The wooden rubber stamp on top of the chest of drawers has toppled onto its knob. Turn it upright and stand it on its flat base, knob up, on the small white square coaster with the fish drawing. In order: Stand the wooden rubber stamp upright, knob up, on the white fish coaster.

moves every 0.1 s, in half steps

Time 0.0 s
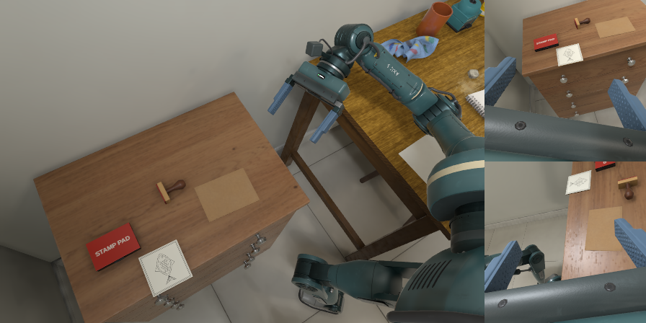C563 R535649346446550432432522570110e627658365 L500642214460542581589538524110e563678149

R500500500500500500493
R488510497502502500500
R468524494506508500489
R443538489510514500500
R425550486512518499493
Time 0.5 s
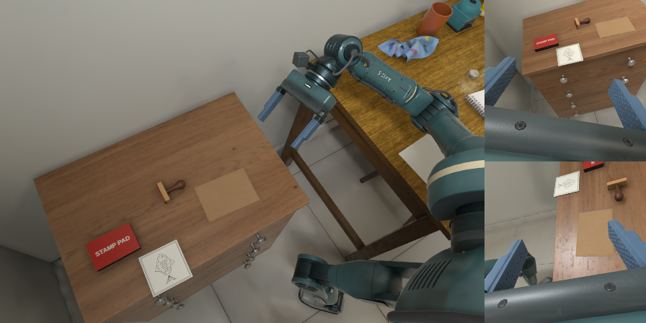C563 R526655344442554439437519576092e625658366 L500642214460542581589538524110e563678149

R415558484512520497500
R413562484514520497493
R415562486514520497500e446512501
R415560486512520497493
R413560484512520495500
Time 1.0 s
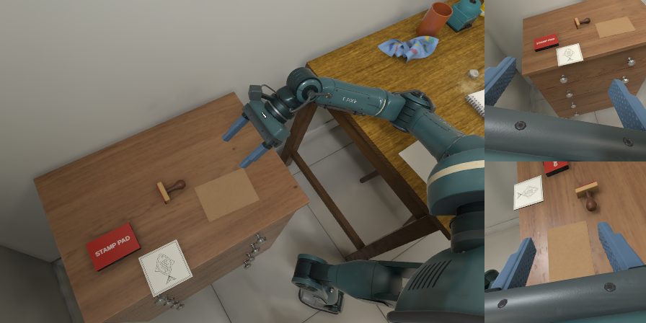C563 R502672339434562457452511587074e612659367 L500642214460542581589538524110e563678149

R413562482514522495500
R415560484514522495500
R415562484512522493500
R421556484512520491500
R429550485510518492497
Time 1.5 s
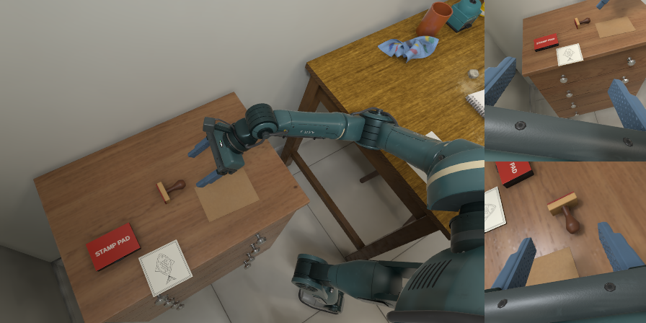C563 R480687334432570476470503595074e591667359 L500642214460542581589538524110e563678149

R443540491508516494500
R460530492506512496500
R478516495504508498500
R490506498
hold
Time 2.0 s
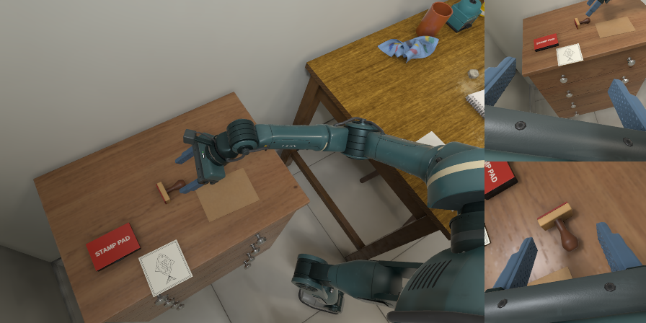C563 R472693333433572484478500597071e581670353 L500642214460542581589538524110e563678149

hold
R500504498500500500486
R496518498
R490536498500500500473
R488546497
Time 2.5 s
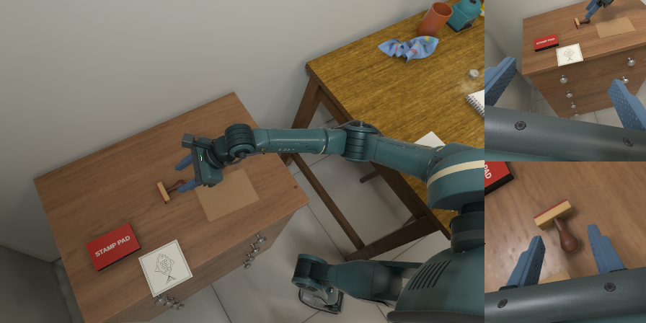C563 R470698332433572484477500597047e581671351 L500642214460542581589538524110e563678149

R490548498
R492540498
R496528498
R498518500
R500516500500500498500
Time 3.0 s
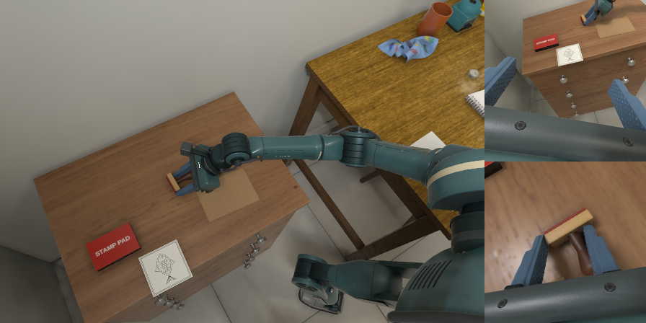C563 R469706332432572484478500597044e580673349 L500642214460542581589538524110e563678149

hold
R500508500
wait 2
R502478502e500500500
R506450506500500500500
R515438517
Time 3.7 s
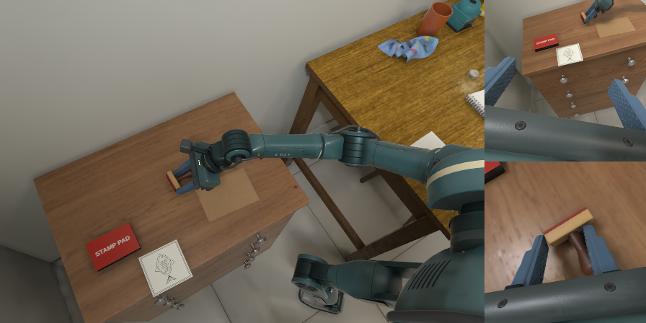C563 R469701333433572485477500597043e580672349 L500642214460542581589538524110e563678149

R525456529500500498497
R523504529500500498496
R517546523500500500509
R511554514500500500490
R502538506
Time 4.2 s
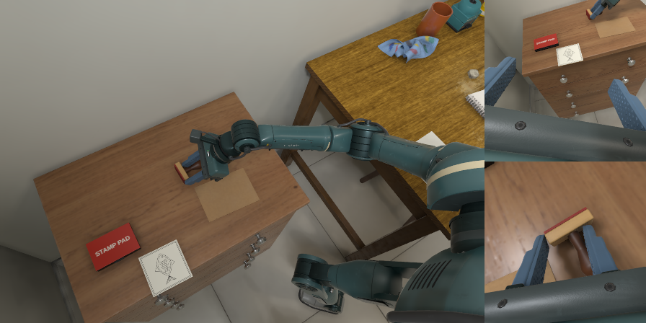C563 R474703339433573485477500597042e586671353 L500642214460542581589538524110e563678149

R500522500
R500514500500502500510
hold
R500500500500500500500
hold
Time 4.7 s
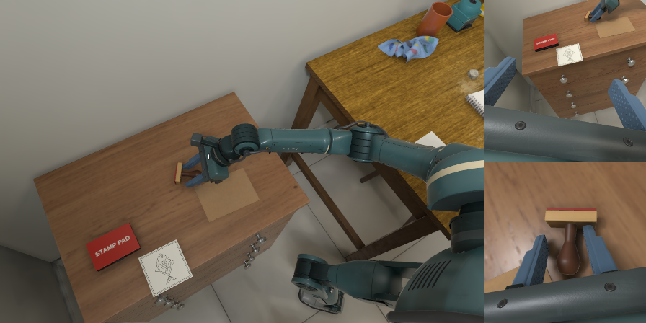C563 R474707339433573485478500598042e586672352 L500642214460542581589538524110e563678149

hold
R512498501
R522498503
R522502503
R514504501
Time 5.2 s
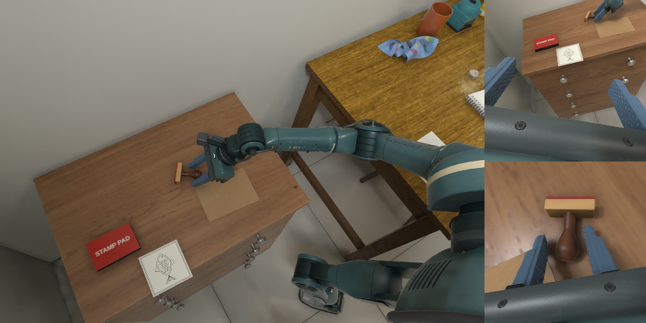C563 R478707339433573485478500598042e589672353 L500642214460542581589538524110e563678149

R508502502
hold
R500500500
hold
R500500500500500500475
hold
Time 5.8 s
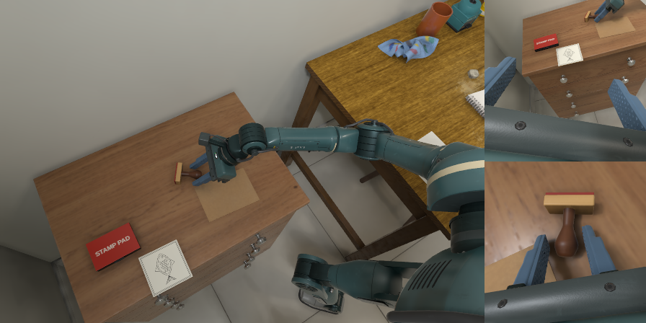C563 R479707340433573485478500598035e590672354 L500642214460542581589538524110e563678149

hold
hold
hold
hold
R500498500
R500488498500500500504
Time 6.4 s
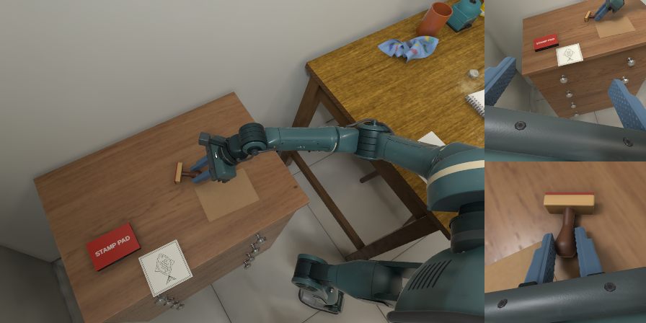C563 R479706340433573485478500598024e590672354 L500642214460542581589538524110e563678149

R498472498
R496448492
R495430484
R493430474
R491446470
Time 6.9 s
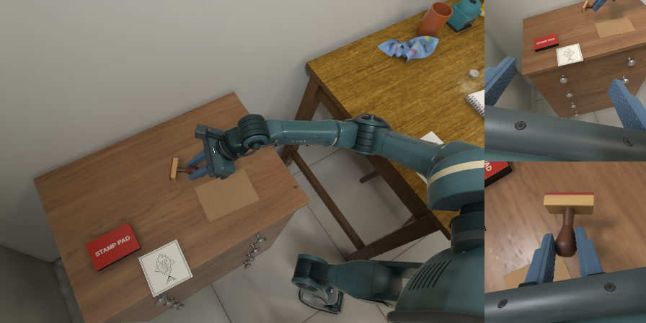C563 R478691335433573485478500598024e587669356 L500642214460542581589538524110e563678149

R493470478
R498492492
hold
hold
R495496486488508499500
R493492470476520497500
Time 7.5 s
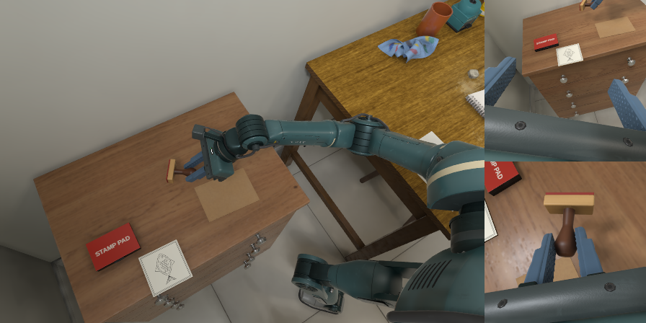C563 R477689332433573484480504598024e584669355 L500642214460542581589538524110e563678149

R488488457468528494500
R487488447460532492500
R485488445455536490500
R487490445457536488500
R485490445457536488500
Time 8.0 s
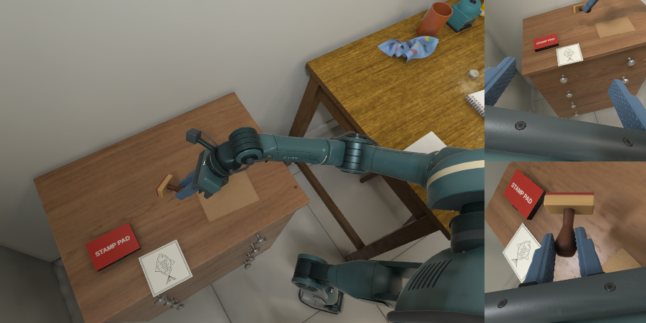C563 R473685319434571477512540591024e578675344 L500642214460542581589538524110e563678149

R487492445457534488500
R487492447457534488500e477520441
R488494449457534486500
R487498447457536484500
R488498449457534482500
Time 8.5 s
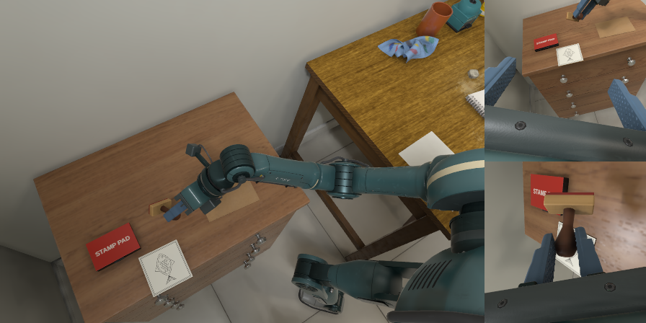C563 R470683306435570471542566563024e572680328 L500642214460542581589538524110e563678149

R490498452457534482500
R490500452457534482500
R492502454459534482500
R492502458459534480500e488502459
R492504462459532480500e491500472
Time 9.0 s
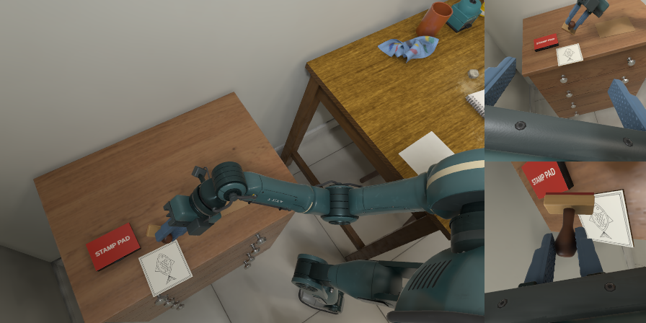C563 R468684293437568464568572516024e568682314 L500642214460542581589538524110e563678149

R490506462459532478500e491498482
R492508466461532476500e491498484
R494508468461532476500e493498488
R497510472459532476500e497498488
R497512474461532476500e497500478
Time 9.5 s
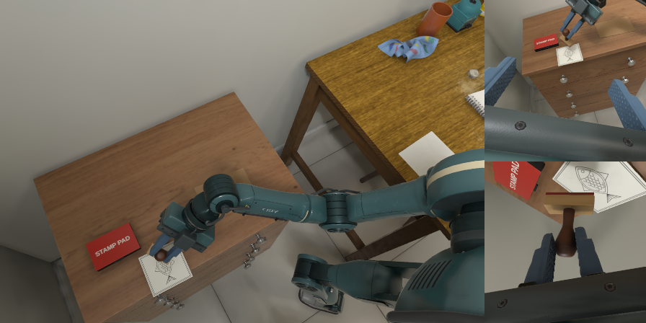C563 R465686283440566455580548464024e566681310 L500642214460542581589538524110e563678149

R497518476467526478500e499502482
R497524480475520481500e500502496
R498528490488512491500e506502502
R500530498
R500528500500500500500
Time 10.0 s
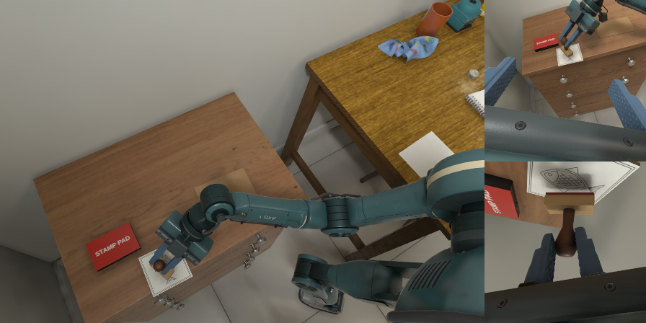C563 R465692279442566452578528444024e567682308 L500642214460542581589538524110e563678149

R500522500
R500518500
R500512500
R502508500
hold
